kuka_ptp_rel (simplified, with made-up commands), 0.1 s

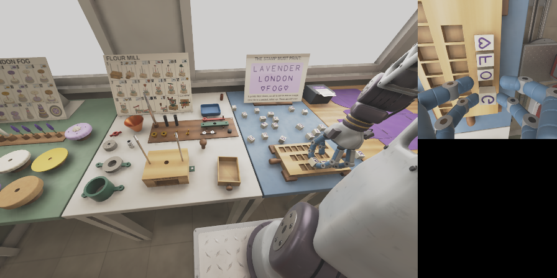R joints 46 15 129 2 46 134, 566 -250 67, -11 15 -98, -99 1 11, 33, tips 18 -25 131, 18 24 131, -18 20 147, -18 -20 147. Torso joints 298. Base. Camera 322 182 489, 67 -7 -73, -10 -99 0

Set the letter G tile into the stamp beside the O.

PTP_REL {A1 0.12, A2 0.89, A3 0.23, A4 0.00, A5 -1.10, A6 -0.14}
GRIP(33.4)
